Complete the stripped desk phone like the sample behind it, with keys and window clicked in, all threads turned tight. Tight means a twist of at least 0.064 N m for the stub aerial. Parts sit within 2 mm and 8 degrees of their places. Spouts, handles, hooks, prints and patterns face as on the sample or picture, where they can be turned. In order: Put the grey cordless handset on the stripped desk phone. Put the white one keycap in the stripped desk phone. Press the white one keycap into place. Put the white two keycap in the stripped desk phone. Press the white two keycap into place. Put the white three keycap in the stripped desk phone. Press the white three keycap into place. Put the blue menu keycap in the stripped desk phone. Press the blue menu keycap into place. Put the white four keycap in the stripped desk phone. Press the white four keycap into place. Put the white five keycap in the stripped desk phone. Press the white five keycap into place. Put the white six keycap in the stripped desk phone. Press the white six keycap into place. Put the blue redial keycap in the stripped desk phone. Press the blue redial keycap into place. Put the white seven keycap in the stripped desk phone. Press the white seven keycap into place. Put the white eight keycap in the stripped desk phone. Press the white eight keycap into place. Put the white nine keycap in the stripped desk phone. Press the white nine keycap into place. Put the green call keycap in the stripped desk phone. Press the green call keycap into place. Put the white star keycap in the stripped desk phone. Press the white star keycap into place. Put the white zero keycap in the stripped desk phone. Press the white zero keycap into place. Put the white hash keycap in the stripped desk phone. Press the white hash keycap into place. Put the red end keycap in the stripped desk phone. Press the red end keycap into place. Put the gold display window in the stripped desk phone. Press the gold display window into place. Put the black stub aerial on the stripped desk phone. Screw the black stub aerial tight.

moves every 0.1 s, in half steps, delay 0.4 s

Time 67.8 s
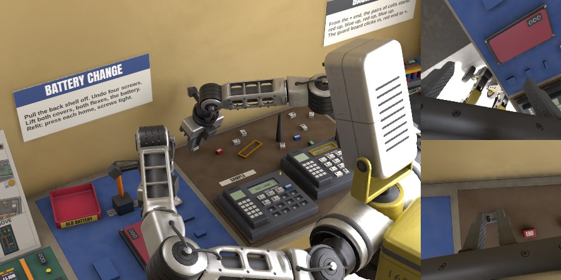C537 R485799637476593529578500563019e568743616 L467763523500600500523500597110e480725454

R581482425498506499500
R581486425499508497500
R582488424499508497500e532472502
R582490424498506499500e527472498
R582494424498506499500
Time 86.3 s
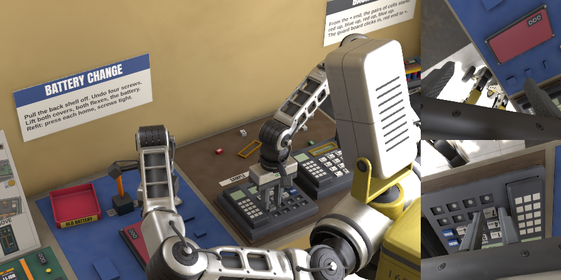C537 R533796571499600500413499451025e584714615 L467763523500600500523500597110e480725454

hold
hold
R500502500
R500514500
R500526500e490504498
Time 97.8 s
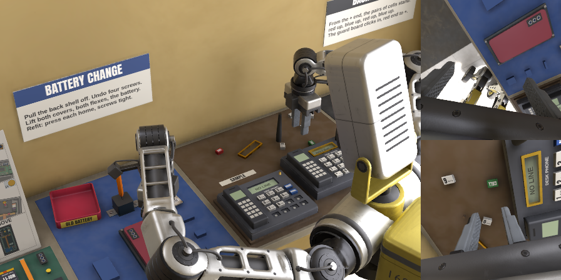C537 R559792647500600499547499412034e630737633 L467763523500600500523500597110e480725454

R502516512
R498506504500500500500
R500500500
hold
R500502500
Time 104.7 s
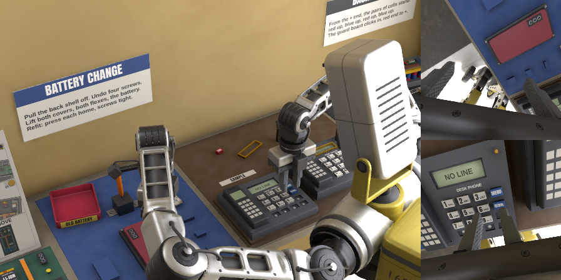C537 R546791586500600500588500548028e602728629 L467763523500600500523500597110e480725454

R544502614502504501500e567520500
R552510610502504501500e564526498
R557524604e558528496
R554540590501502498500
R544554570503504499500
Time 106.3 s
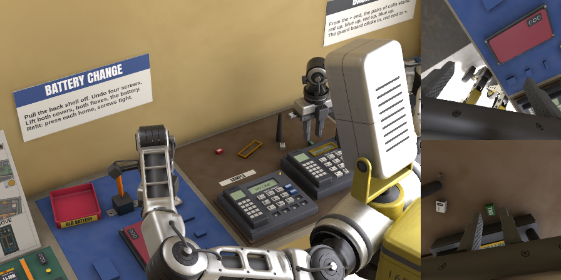C537 R568800646500600499591500542028e638744632 L467763523500600500523500597110e480725454

R500508500
hold
hold
R500500500
R500486500
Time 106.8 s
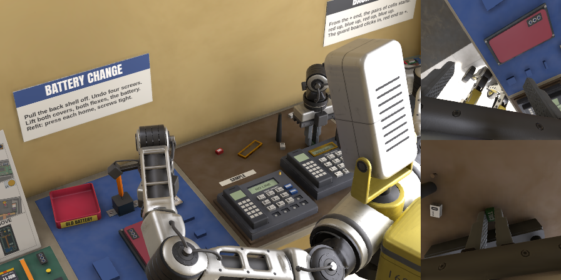C537 R568805646500600500591500542013e638746632 L467763523500600500523500597110e480725454

R500466500
R500444500
R498436495500504500500
R490442466500518500500
R484456435500536500500e487476499
R478474413498550499500e483472499
R474488400498558499500
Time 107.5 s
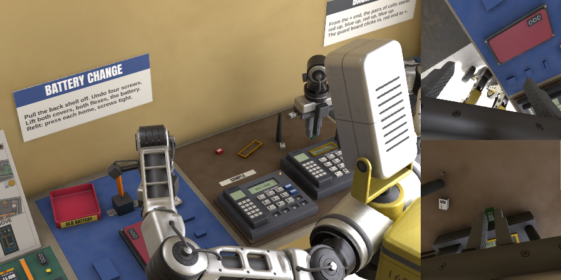C537 R568796646500600500591500542013e639744632 L467763523500600500523500597110e480725454

R474496396498562499500
R474498396500562500500
R474502396500562500500
R474506396497562501500
R473512398497562501500e435464495
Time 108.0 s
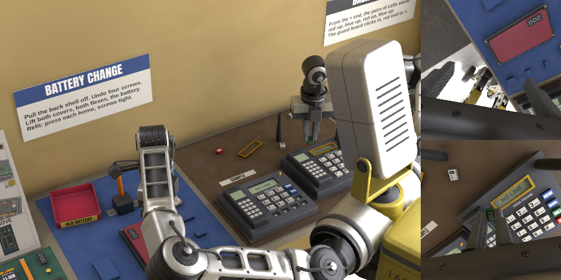C537 R562787625500600501600500501013e635738632 L467763523500600500523500597110e480725454

R474516400499562502500
R477518410499564502500
R481522425497562501500
R487524449498552499500
R493524471500540500500
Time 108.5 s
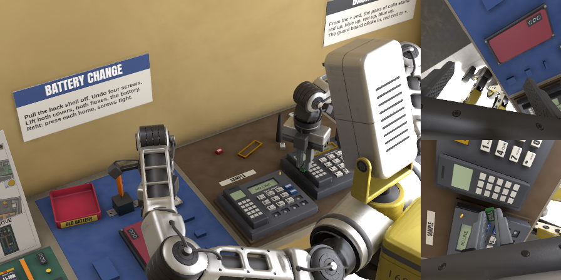C537 R555789596501600501584500446013e619730632 L467763523500600500523500597110e480725454

R496514490499522502500
hold
R500500500
hold
hold
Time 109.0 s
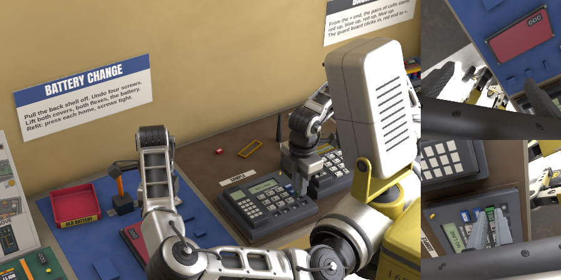C537 R551795581500600500550500413013e603725628 L467763523500600500523500597110e480725454

R499506502e499496497
R499514502
R500516500
R502512501500500500510
R500506500500500500506
R500500500
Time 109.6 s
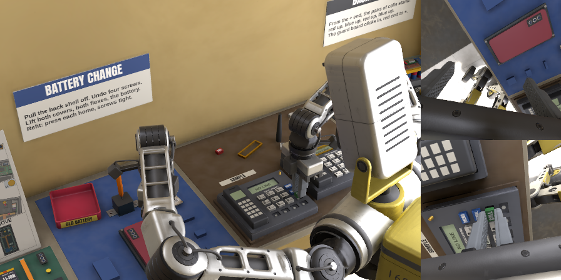C537 R551796581500600500549500413013e603725628 L467763523500600500523500597110e480725454

R500490500
R500478500
R500482500
hold
hold
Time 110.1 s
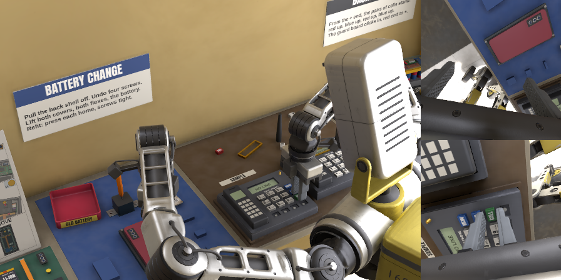C537 R551798581500600500549500413019e603726629 L467763523500600500523500597110e480725454

R500500500500500500481
hold
hold
hold
R500502500
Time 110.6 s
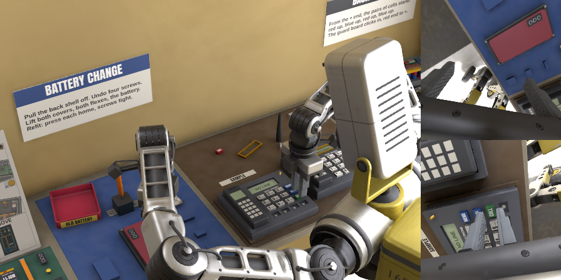C537 R551795581500600500549500413019e604725628 L467763523500600500523500597110e480725454

R500512500
R500524500
R500532500
R500532500
R500532500
hold
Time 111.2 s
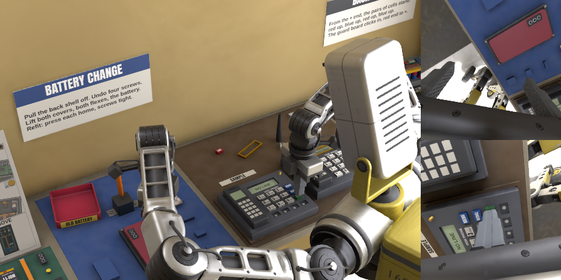C537 R551797581500600500549500413000e603725628 L467763523500600500523500597110e480725454

hold
hold
R500508500
R502486505499500497528
R508470538500492500500
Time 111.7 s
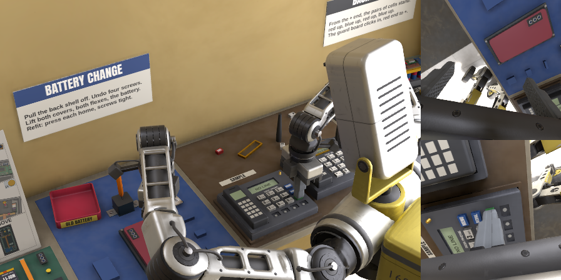C537 R551798581499600501549501413000e603726629 L467763523500600500523500597110e480725454

R515464573499484502500e573504511
R519476599500478500500
R521486611500474500500
R523494616500472500500
R525498617501472498500
R525500617503472499500
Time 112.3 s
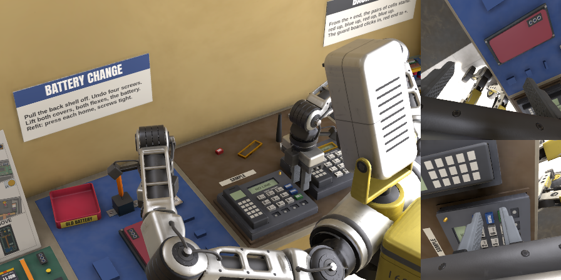C537 R553793589500600500554500416028e611727630 L467763523500600500523500597110e480725454

R523502618502472501500e540520497
R523506618500472500500e529514497
R523506618501472498500
R523508618503472499500
R521510617502470501500
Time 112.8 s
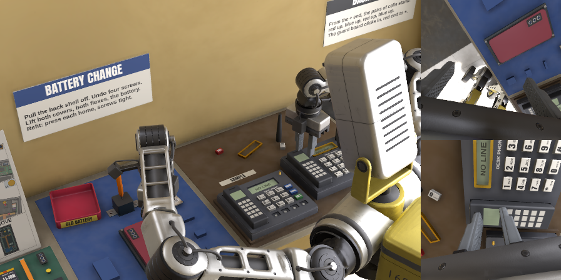C537 R559791621500600500574500433028e631736632 L467763523500600500523500597110e480725454

R521512617502470501500
R521514615502472501500
R519518605502472501500
R515522593502472501500e463498506
R509524567503476499500e468500504
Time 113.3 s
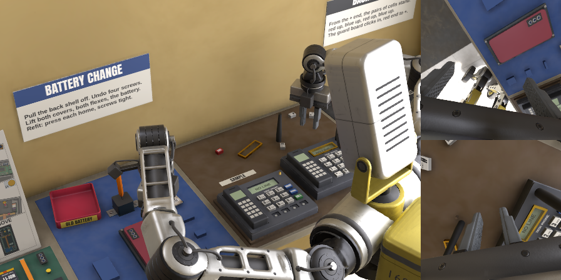C537 R566793654500600499589499455028e635740632 L467763523500600500523500597110e480725454

R503520540503482499500
R499512517502490501500
hold
hold
R497500501
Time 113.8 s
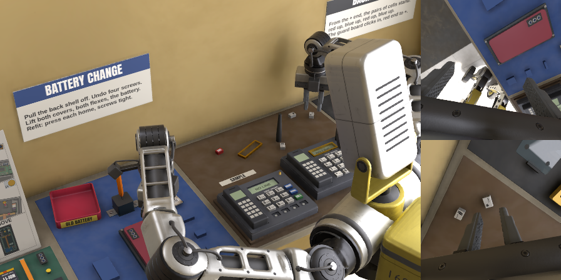C537 R572799680500600499598499479028e627742634 L467763523500600500523500597110e480725454

hold
R500502500
R500514500
R499528497
R499526497
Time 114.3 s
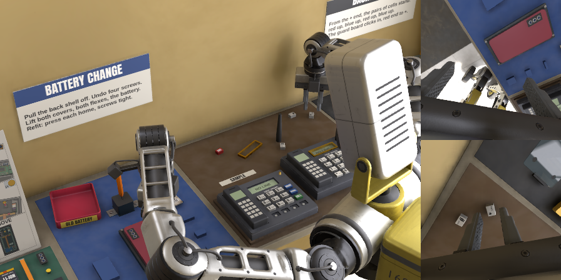C537 R572800682500600500599500483028e626742634 L467763523500600500523500597110e480725454

R500516500500500500472
hold
hold
hold
R499498497
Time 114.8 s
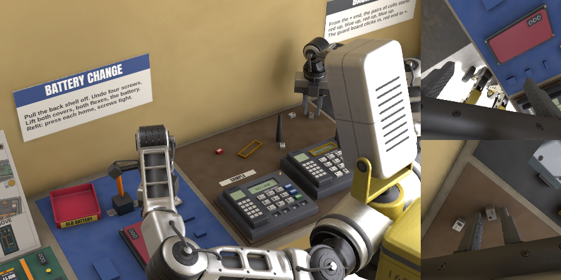C537 R571804682500600500599500483028e626744634 L467763523500600500523500597110e480725454

R496486488500504500500
R491472470500508500500
R482462440500514500500
R473462413500520500500
R467466397500522500500
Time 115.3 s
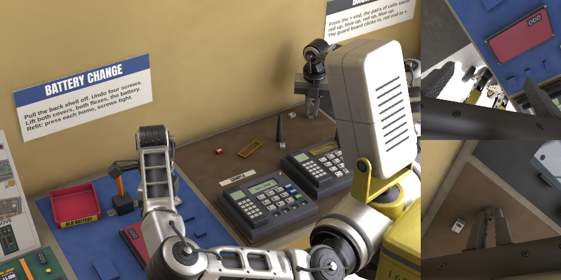C537 R571805681500600500598500482013e626744634 L467763523500600500523500597110e480725454

R465470390498524499500
R465474386497524501500e502482496
R466478384497522501500e493478497
R466480384498522499500e481478499
R463484385498524499500e472476499
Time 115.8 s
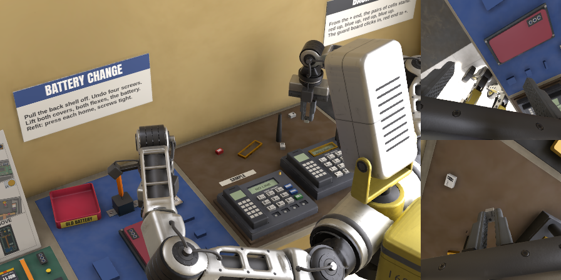C537 R565795660500600501594500467013e631741633 L467763523500600500523500597110e480725454

R463486385498524499500
R464488383498524499500
R464490383499524502500
R463492385499524502500e435466490
R463494385498522499500e424460484
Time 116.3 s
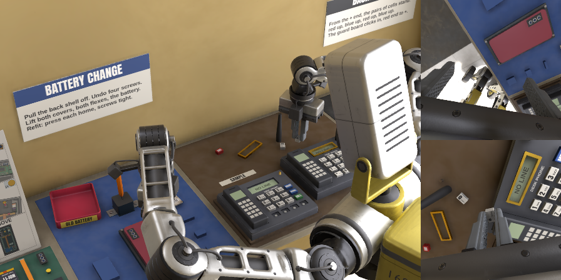C537 R555790629500600501584500446013e628735632 L467763523500600500523500597110e480725454

R464498383498522499500e417462476
R464504383499524502500e413466470
R464508388499524502500e410470462
R466516395497524501500e412476457
R471526408498524499500
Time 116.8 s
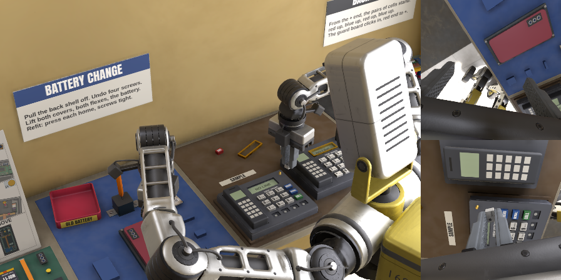C537 R545787596501600501571500429013e611726630 L467763523500600500523500597110e480725454

R480530440500520500500
R487530469499514502500
R495520487499508502500
hold
hold
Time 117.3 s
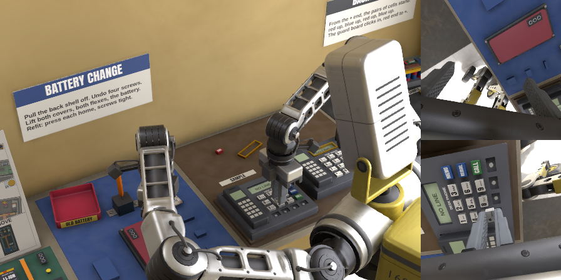C537 R537792568501600501554500416013e586719619 L467763523500600500523500597110e480725454

hold
hold
R499506502
R501514503
R502516501
R500512500498500499510
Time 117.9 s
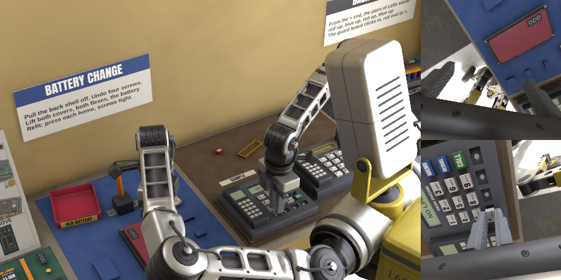C537 R536795566500600500549500413013e582719617 L467763523500600500523500597110e480725454

R500506500498500499506
hold
hold
hold
R499490502
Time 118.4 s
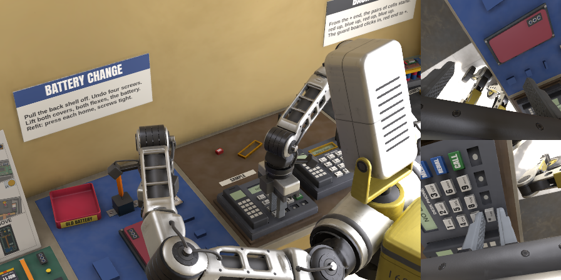C537 R536798566500600500549500413021e581721617 L467763523500600500523500597110e480725454

R499478502500500500481
R500482500
R501496498
R500512500
R500524500
R500532500
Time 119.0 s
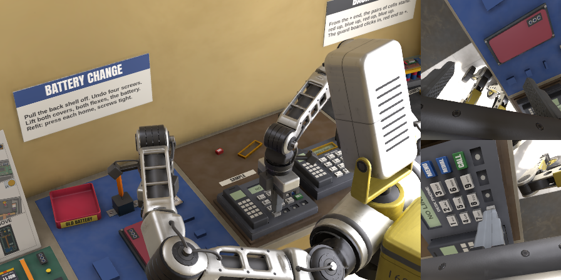C537 R536795566500600500549499413000e582720617 L467763523500600500523500597110e480725454

R500534500
R501532498500500500500
hold
hold
hold
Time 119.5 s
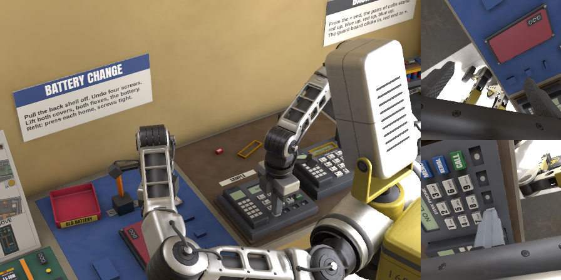C537 R536798566500600500549500413000e581721618 L467763523500600500523500597110e480725454

R501508498
R501484503499504497528
R504464528498522499500
R507452557499544502500e559476520
R511462583499562502500e572482524
R513478599500572500500e575494527
